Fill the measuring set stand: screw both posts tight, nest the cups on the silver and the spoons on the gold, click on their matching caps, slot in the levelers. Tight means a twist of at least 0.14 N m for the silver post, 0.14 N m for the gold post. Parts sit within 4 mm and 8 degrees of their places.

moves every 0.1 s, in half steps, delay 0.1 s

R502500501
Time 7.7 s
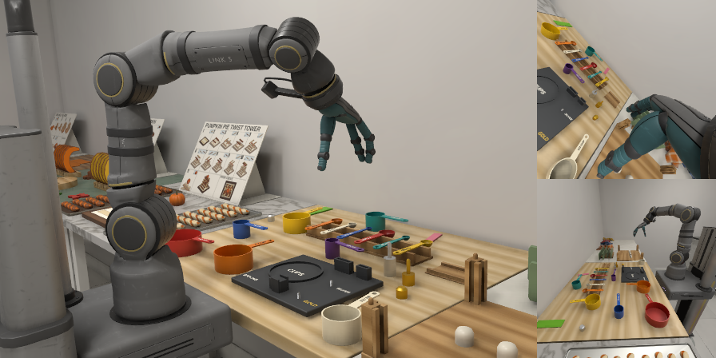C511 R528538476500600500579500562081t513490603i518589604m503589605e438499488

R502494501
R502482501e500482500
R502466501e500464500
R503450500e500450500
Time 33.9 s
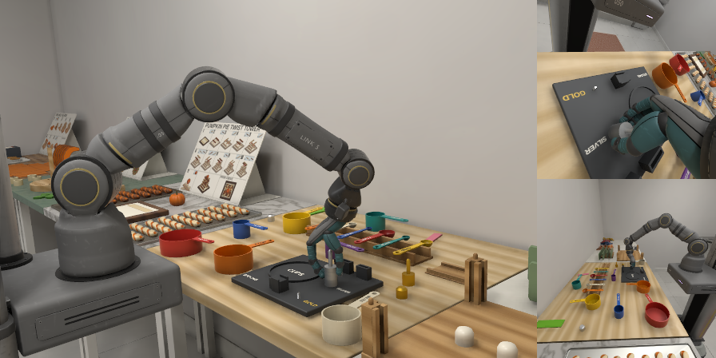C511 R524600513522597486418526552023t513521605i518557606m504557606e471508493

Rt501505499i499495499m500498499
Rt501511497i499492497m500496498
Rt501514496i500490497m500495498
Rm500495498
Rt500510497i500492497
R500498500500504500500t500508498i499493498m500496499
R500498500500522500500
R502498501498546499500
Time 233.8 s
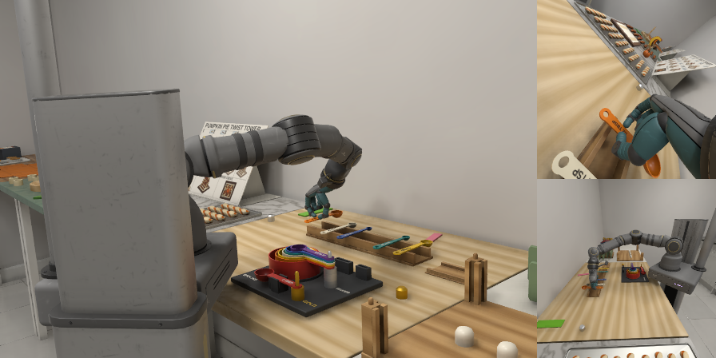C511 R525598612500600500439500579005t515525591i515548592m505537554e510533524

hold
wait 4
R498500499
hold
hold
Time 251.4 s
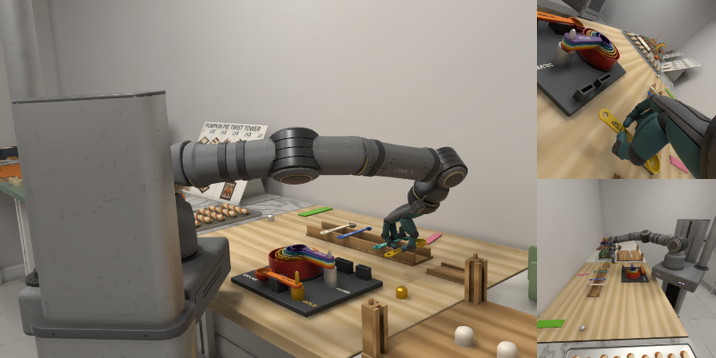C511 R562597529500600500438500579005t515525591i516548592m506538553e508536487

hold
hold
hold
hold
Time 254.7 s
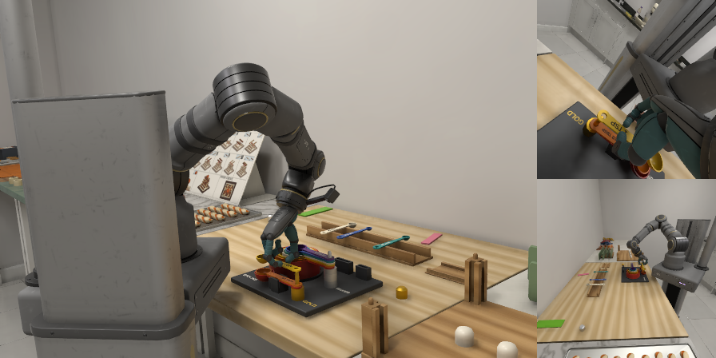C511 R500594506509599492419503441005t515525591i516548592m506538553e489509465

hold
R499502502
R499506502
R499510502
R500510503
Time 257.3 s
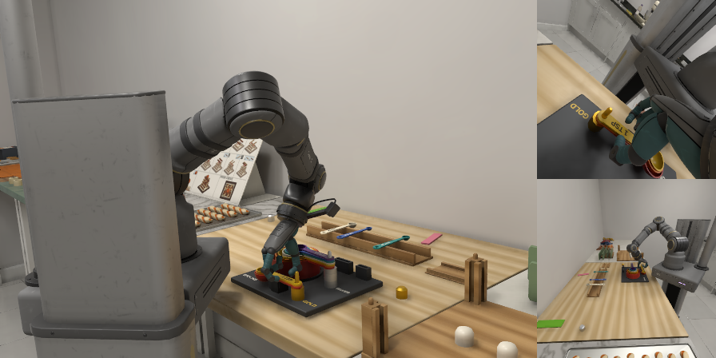C511 R500601506509599492419503441014t515521591i515557592m506537559e492513466

R499498502m500499504
R499486502
R499474502
R500460503
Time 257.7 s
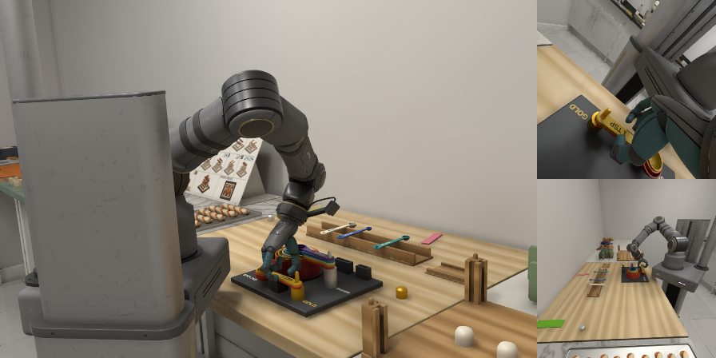C511 R500599506509599492419503441013t515521591i515558592m506536562e491511466

R500454503e482482491
R500466500
R500484500
hold
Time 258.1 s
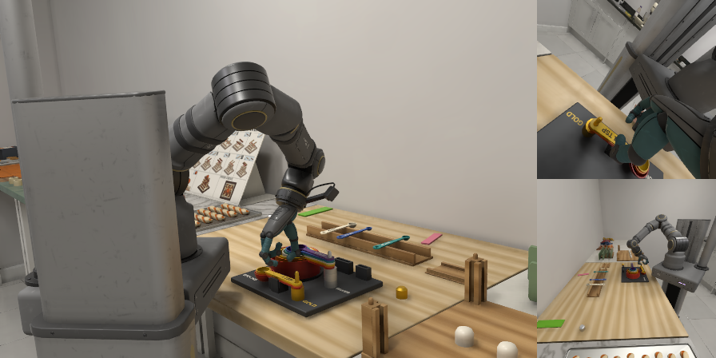C511 R500592506509599492419503441013t515521591i515558592m506536562e488509465

hold
R507490523500506500500t499498500i499502500
R517480546502514501500t499497500
R528472575502524501500
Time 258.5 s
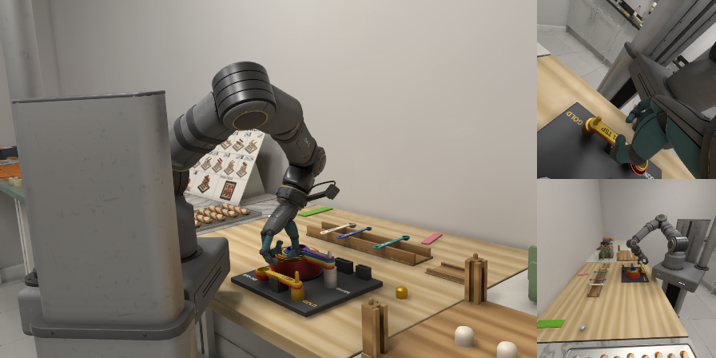C511 R501591510509599492417503444016t514520591i514559592m506536562e490509467

R536468591502534501500
R541468610503546502500
R545470621505554504500e545526565
R548476628505562504500e543532569
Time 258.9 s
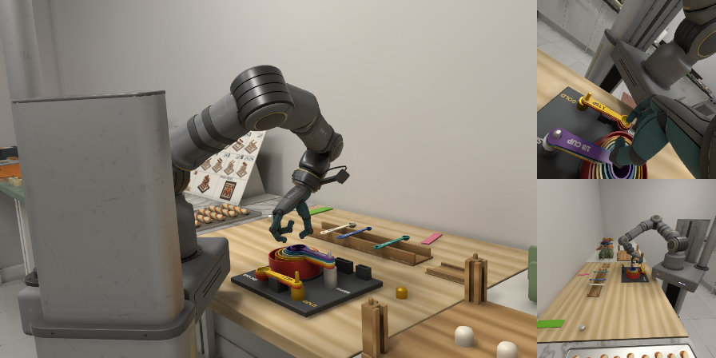C511 R508585528505600492405502468017t514518591i514560592m506536562e498512478

R550484632506568502500e539534568
R551494633506572499500e531534567
R551502633506574499500e527536566
R550512632506574499500
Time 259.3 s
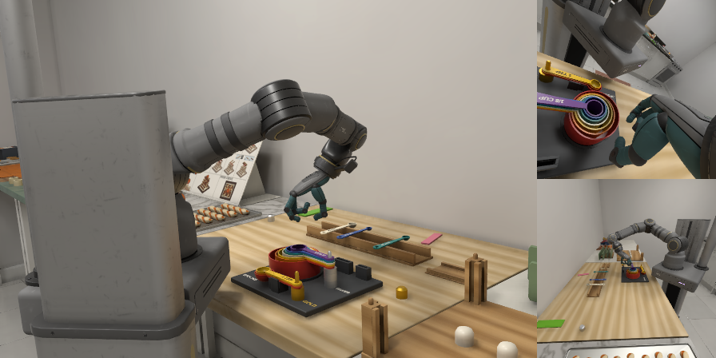C511 R517583553500600493401501511017t514518591i514560592m506536562e504518491

R548522631507574498500
R549532629507570498500
R549538626507566498500
R545544621505560496500
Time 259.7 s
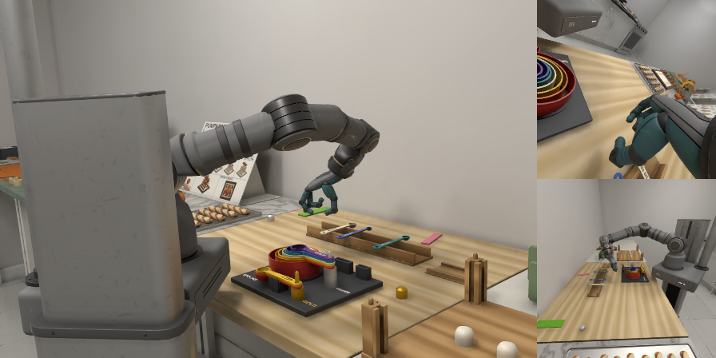C511 R526588576498600496415500553017t514518591i514560592m506536562e507525504

R542548613506552495500
R537548597504542495500
R530542579504532495500
R523532558502522497500
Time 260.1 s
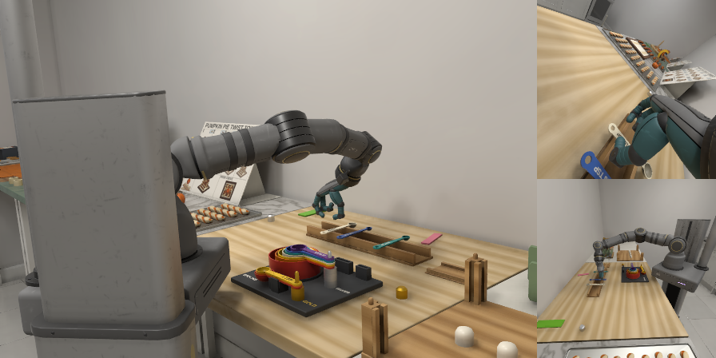C511 R532596595498600499433500575017t514518591i514560592m506536562e506533518

R515524539502514497500
R508514522
hold
R502502501
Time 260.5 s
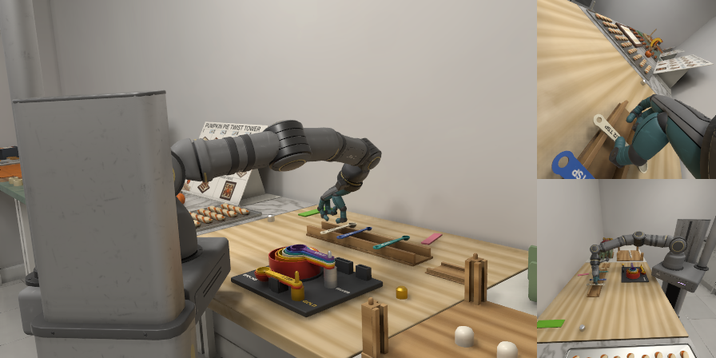C511 R534599600499600500438500579017t514518591i514560592m506536562e505537523

hold
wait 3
R500508500
R500516500
R500522500
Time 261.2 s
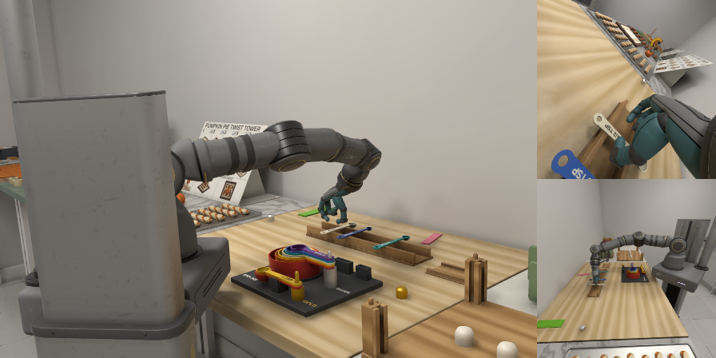C511 R534600600500600500438500578017t514518591i514560592m506536562e505537523

R500522500
R500518500
R500512500
hold
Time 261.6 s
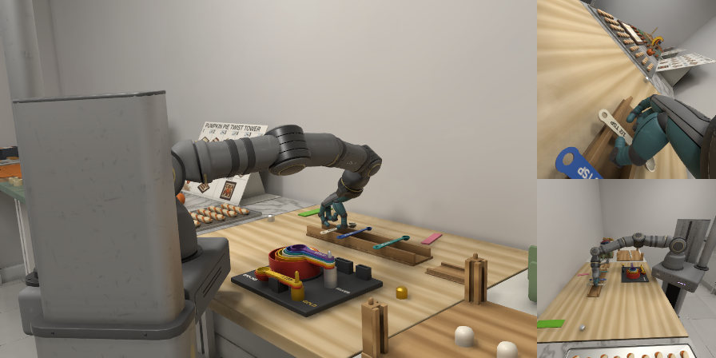C511 R534604600500600500438500578017t514518591i514560592m506536562e505539523

hold
Rt501503500i501496500
Rt501505500i501494500
hold
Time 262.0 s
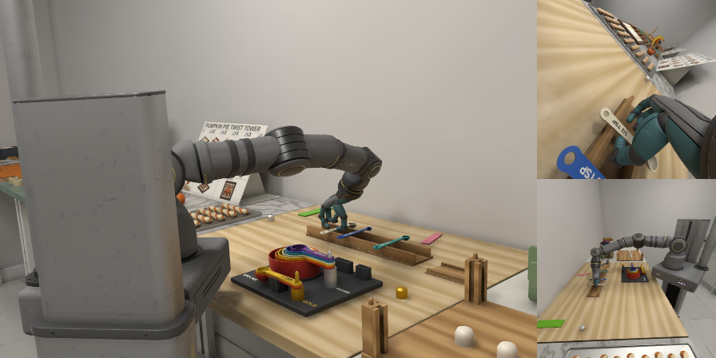C511 R534605600500600500438500578015t514519591i514558592m506536562e505539523

Ri500494500
Rt500502500i500494500
Rt500502500i501494500
Rt500503499i501494499
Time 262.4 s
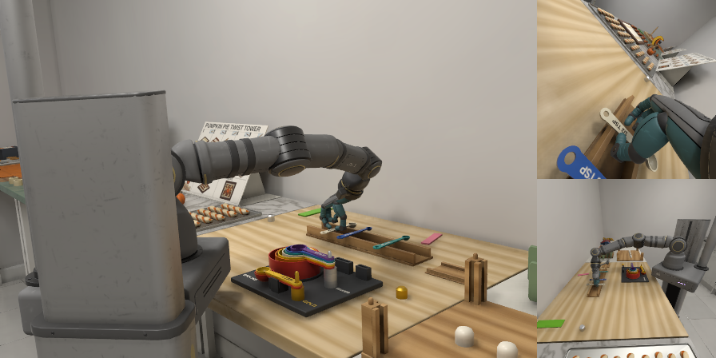C511 R534605600500600500438500578007t514524591i515550592m506536562e505539523

Rt500504499i501494499
Rt500504500i500495500
Rt500501499i500498499
Rt501504498i501496497m500500498
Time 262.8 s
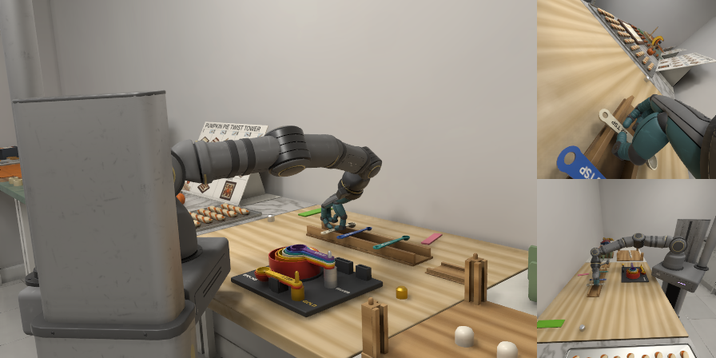C511 R534604600500600500438500578004t514525591i515546593m506536562e505539523

Rt501504497i501496496m500500497
Rt501506497i501494497
Rm500500497
Rm500500497
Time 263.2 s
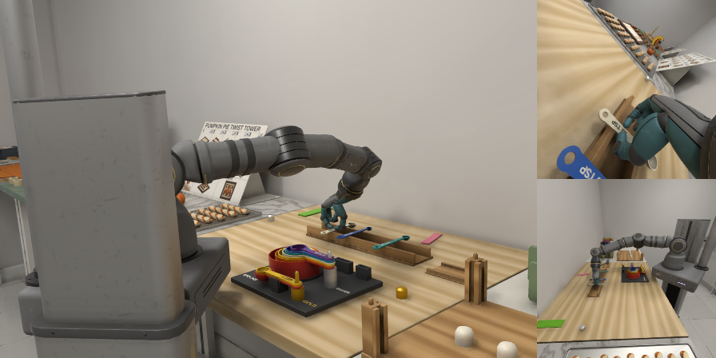C511 R535605600500600500438500578004t515525591i515547592m506536560e505539523

hold
Rm500500497
hold
hold
R499496502m500500498
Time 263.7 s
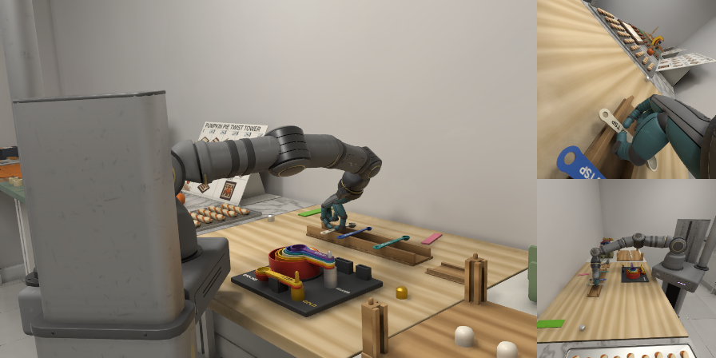C511 R534604600500600500438500578004t515525591i515547592m506537555e505539523

R499488502
R500480500
R500472500m500501499
R500468500
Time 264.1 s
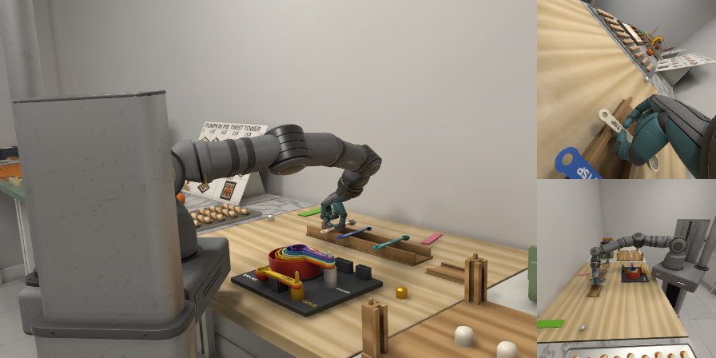C511 R535602600500600500438500578004t515525591i515547593m506537554e505538523

R499468502
R497478500
hold
R500496500
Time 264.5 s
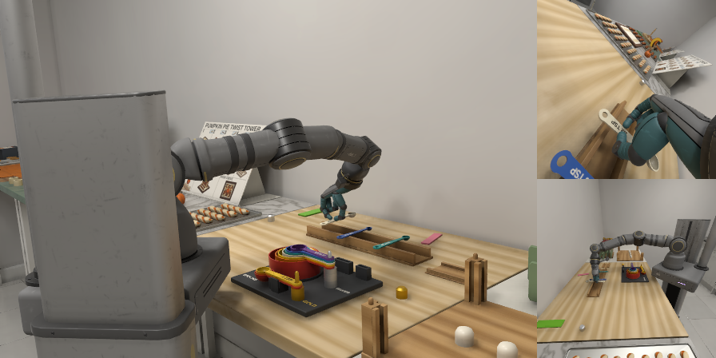C511 R534597600500600500438500578004t515525591i515547593m506538553e505535522

hold
hold
R492488481500494500500e508494473
R483476459500488500500e512476451
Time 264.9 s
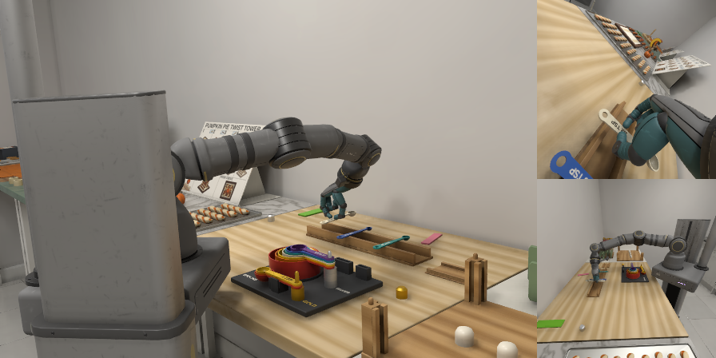C511 R534597599500600500437500578004t515525591i515547593m506538553e505535521

R474464432500478500500e514462430
R468458414499468502500
R461454397499456502500
R455454385499446504500
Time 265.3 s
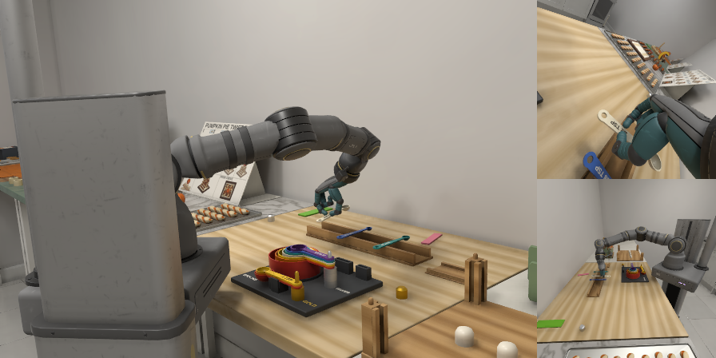C511 R529590585500600500424500565004t515526591i515547593m506538553e507527507

R451458374499438504500
R449466372498432503500
R449474370496426505500e486472433
R447484368496424505500e485478435
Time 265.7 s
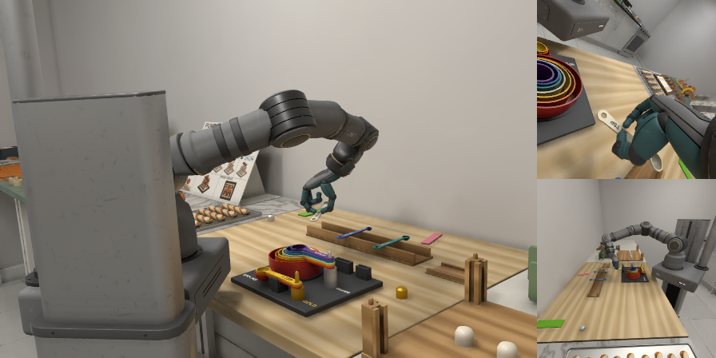C511 R520583561499600499404500529004t515526591i515547593m506538553e505520493

R449494367496424505500e480480434
R449502367495424504500e475476435
R449512370495426504500e470478437
R451520371495430504500e468480437
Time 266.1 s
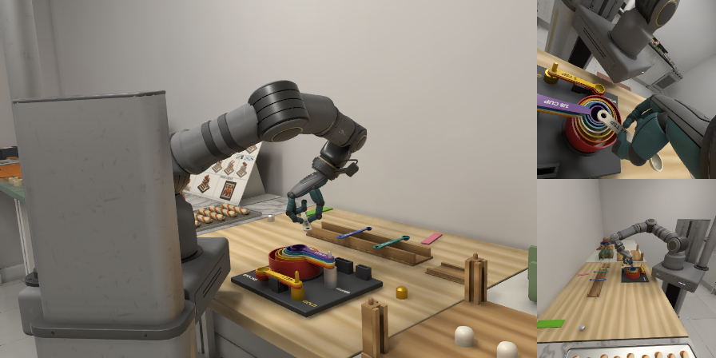C511 R511583537499600497402499482004t515526591i515547593m506538553e500515480

R451528376496438502500t499505498i501493496e463482436
R454534386496446502500e462484438
R461534404496456502500e465490447
R468532420497466500500
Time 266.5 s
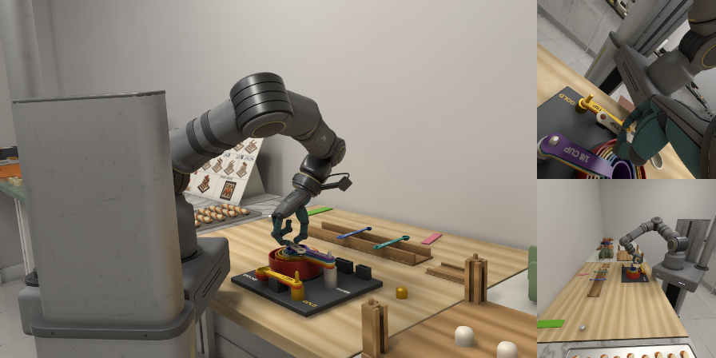C511 R502589515500600495414498449004t514525591i515547593m506538553e494513469

R477524442497478500500
R485518461497486500500
R492510481
R496504492
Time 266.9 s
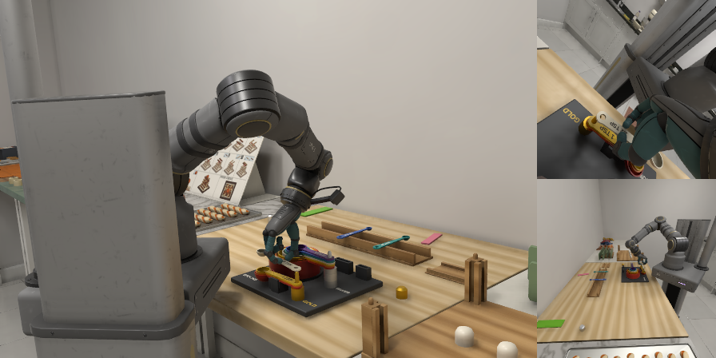C511 R499593507500600494420497440004t514525591i515547593m506538553e490512464

hold
hold
R500500503
R500500503498500499500
R502502504493504489500
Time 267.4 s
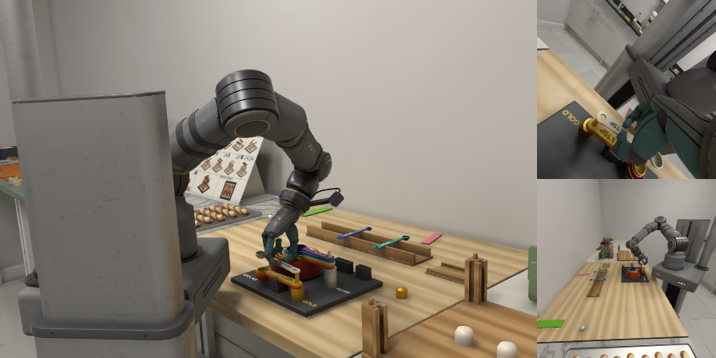C511 R499593506501600494420497440004t514525591i515547593m506538553e490512464

R502502504489508481500
R502502504491508483500
R500502503
hold
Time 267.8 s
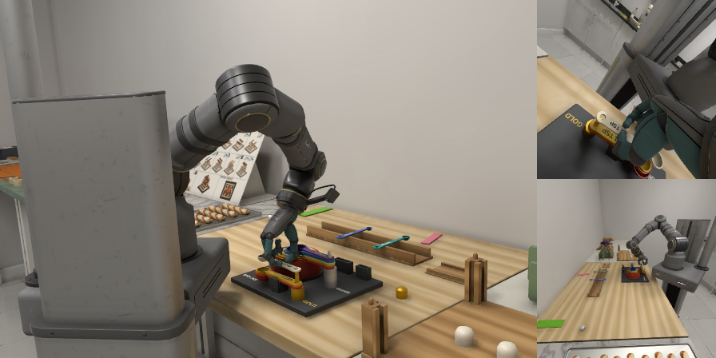C511 R500594506509599489418501443004t514525591i515547593m506538553e490510466

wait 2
R500504500
R500506500500498500500
R500510500
R500510503
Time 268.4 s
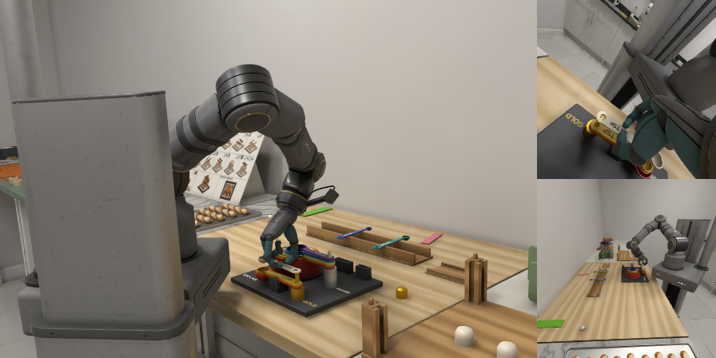C511 R500595506510599489418501443004t514525591i515547593m506538553e490510466

R500508503
hold
hold
hold
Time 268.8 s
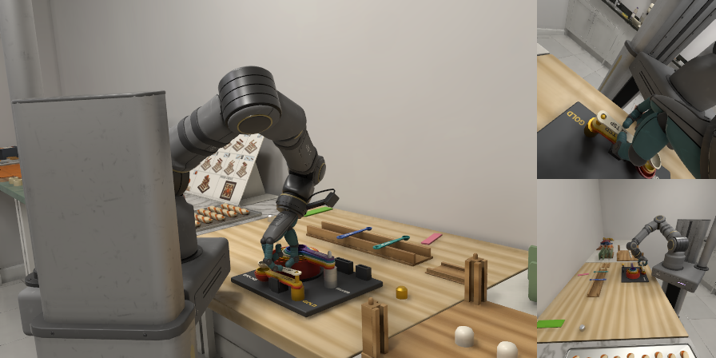C511 R500596506510599489418501442004t514525591i515547593m506538553e491511466

R500506500504502505500
R500512500507502508500
R500518500
R499518502
R500514503
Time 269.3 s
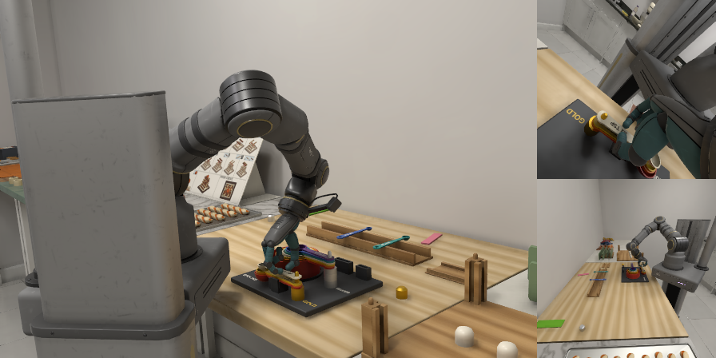C511 R500598506506599492418500443004t514525591i515547593m506538553e491513466

R500510503t501504498i501495497
Rt500501499i500498499
Rt500499500i500501500
Rt500498500i500502500
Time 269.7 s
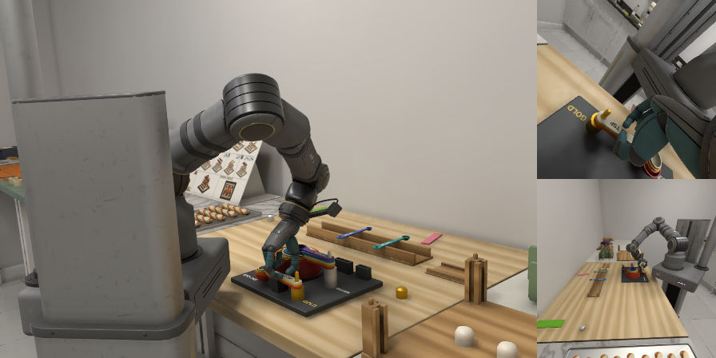C511 R500600506506599492418500443005t514525591i515547592m506538553e492513466

Rt500497500i500503500
Rt500497500
Rt500494500i499510500m500499504
Rt500497500i499509499m500500505
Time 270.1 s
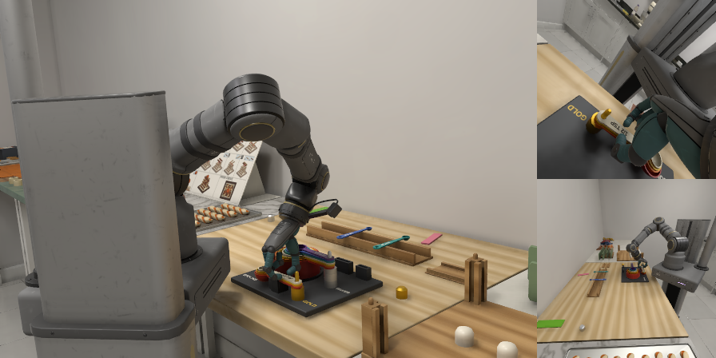C511 R500600506506599492418500443011t514521591i515551592m506537554e492513466

Rt500500499i499506499m500500505
Rt500502500m500500505
R500498500t500502500m500499504
R500490500e496500492
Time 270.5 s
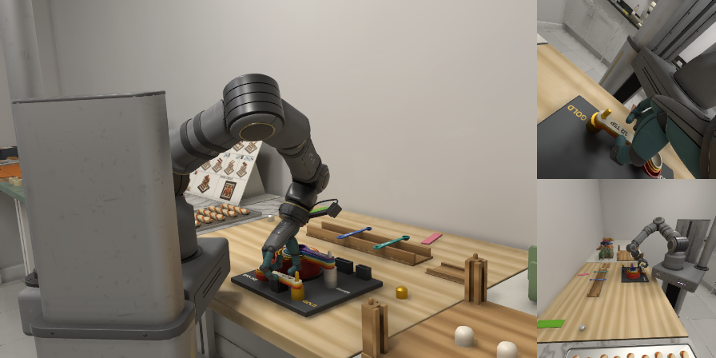C511 R500600506506599492418500443014t514521591i514557592m506537561e492513466

R499478502
R500464503
R500456503m499500501
R502452501
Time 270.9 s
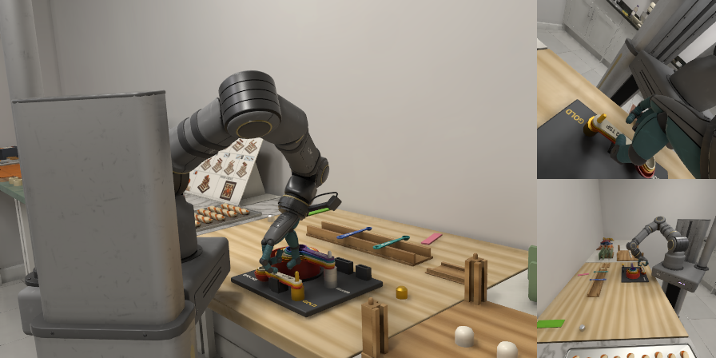C511 R500594506506599492418500443013t514521591i514557592m505536562e490511465

R499454502
R499470502
R499486502
hold
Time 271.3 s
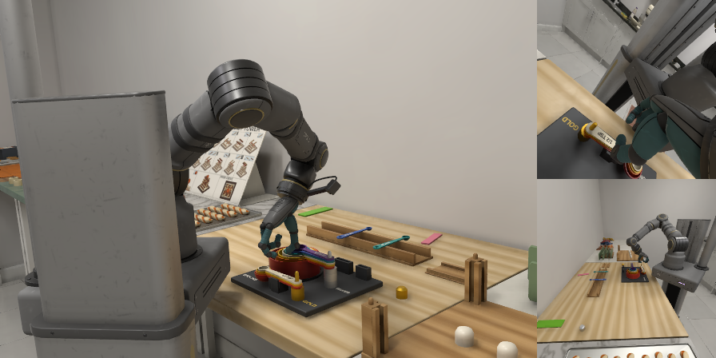C511 R499588506506599492418500443013t514522591i514557592m505536562e487508464

hold
hold
B504500500
B514499500
B524498500
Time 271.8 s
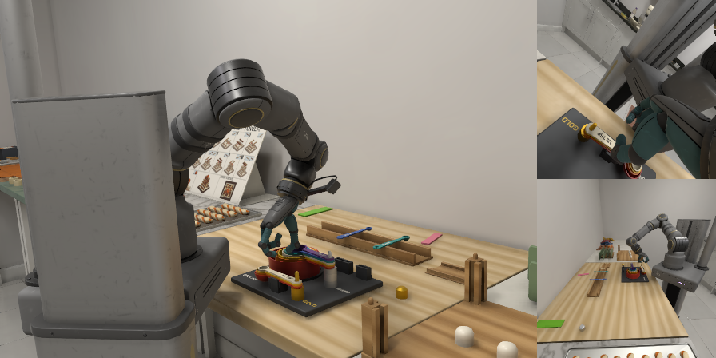C511 R500588507506599492418500443013t514522591i514557592m505536562e488508467

B525498501
B515498501
hold
hold
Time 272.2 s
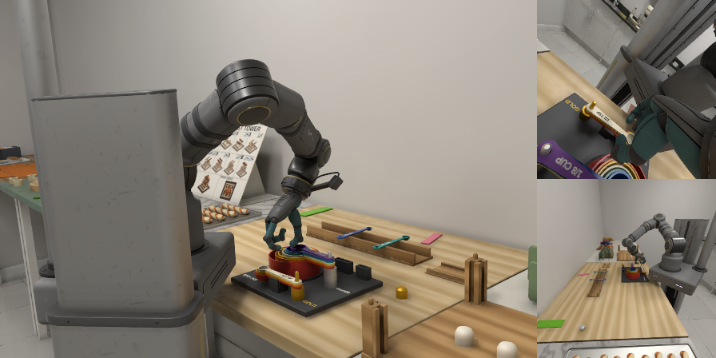C511 R502588516506599491418500443013t514522591i514557592m505536562e490508473

hold
hold
hold
hold
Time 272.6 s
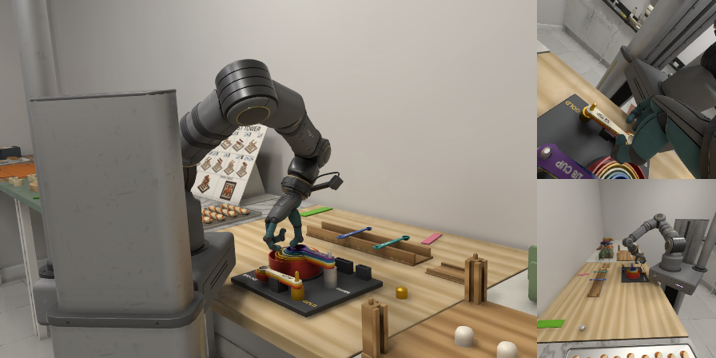C511 R502588515506599492418500443013t514522591i514557592m505536562e489508473

R519494517500510500500t500498500i500502500
R540492533502520501500t500497500i500503500
R565490553502536501500
R581492565503548502500
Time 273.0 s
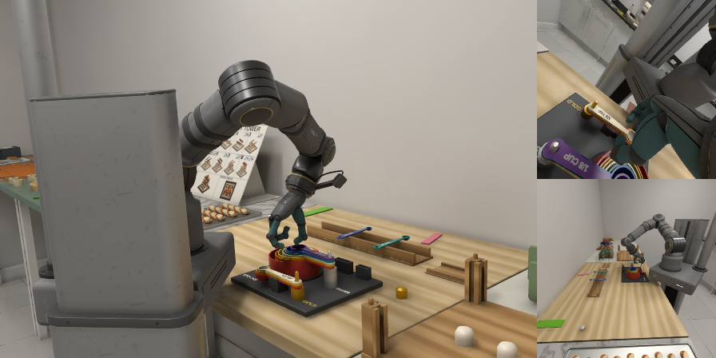C511 R506587519505600492414500450016t514520591i514559592m505536562e493510477

R594494578504564501500
R604500585506578499500
R610506590506588499500e548556549
R613514590507592498500e544560551
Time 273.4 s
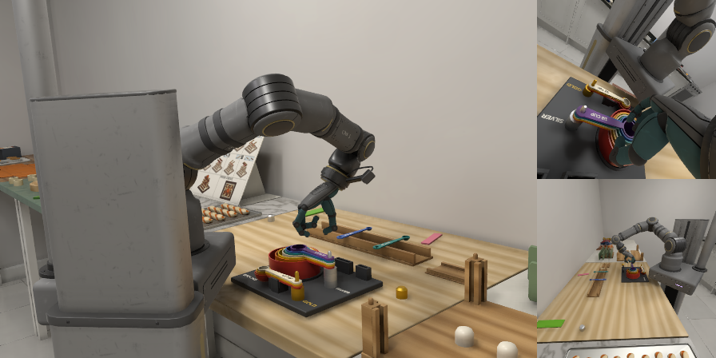C511 R523587533500600493401500490017t514519591i514560592m505536562e503518486

R611522588507592498500e536560551
R608528589506590495500e531556554
R604532585506584495500
R597536580506574495500
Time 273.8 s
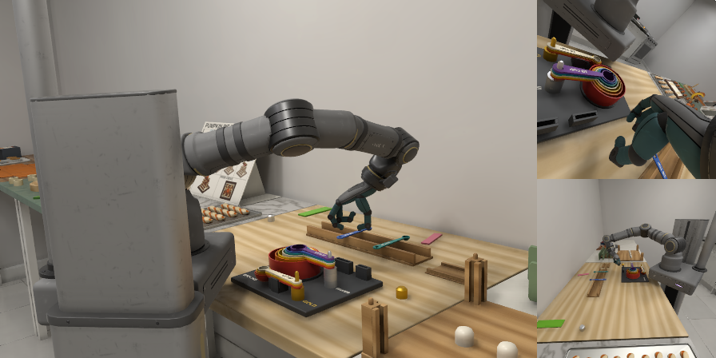C511 R543591549498600497411500545017t514519591i514560592m505536562e509529497

R586536569504560495500
R573534559504546495500
R554528544501532496500
R538520532501520496500
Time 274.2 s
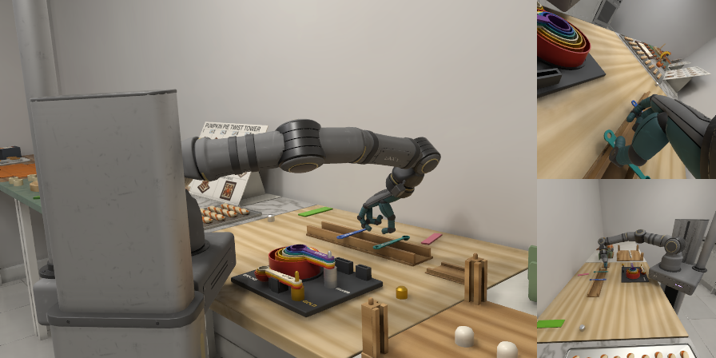C511 R559597561499600500433499574017t514519591i514560592m505536562e511538509

R521510519500512497500
hold
hold
hold
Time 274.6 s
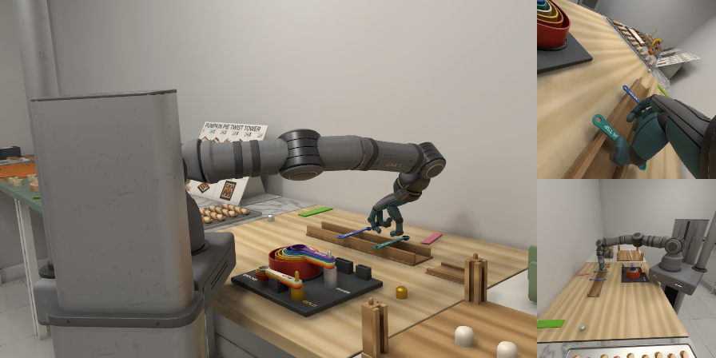C511 R562599565500600500438500579017t514519591i514560592m505536562e511540513

R502510501501500498500
R502518501
R500524500
R499524502
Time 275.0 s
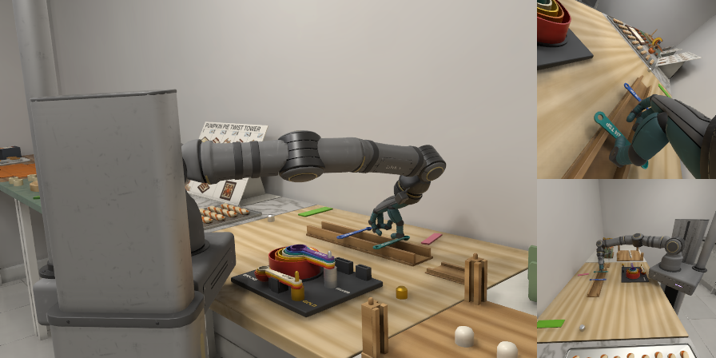C511 R563602565500600500438500579017t514519591i514560592m505536562e511541513

R499520502
R499514502
hold
hold
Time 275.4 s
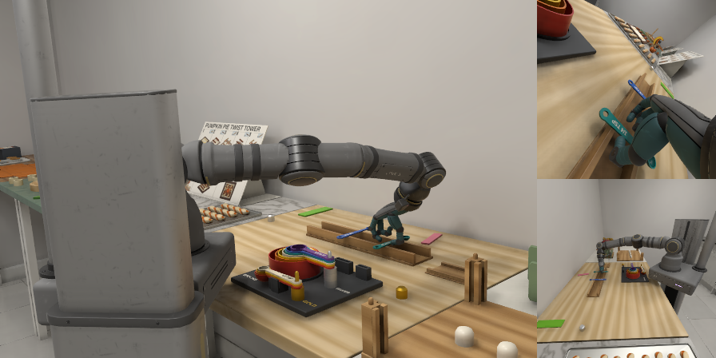C511 R562605565500600500438500579017t514519591i514560592m505536562e511543514

hold
Rt500505500i500495500
hold
Rt501504500i501495500
Rt501502500i501495500
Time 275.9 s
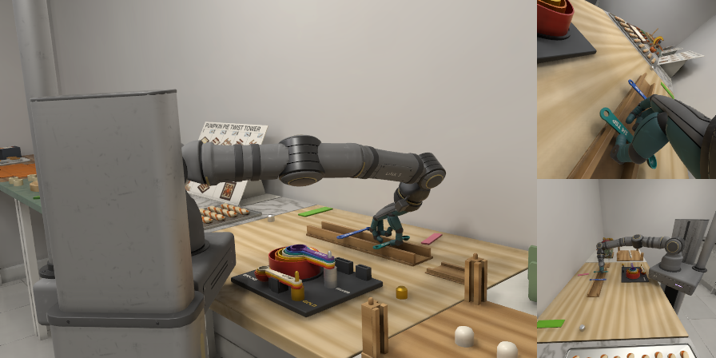C511 R562605565500600500438500579011t514523591i514556592m505536562e511543514

Ri501495500
Rt500502500i500495500
Rt500503500i500495500
Rt500503500i500495500
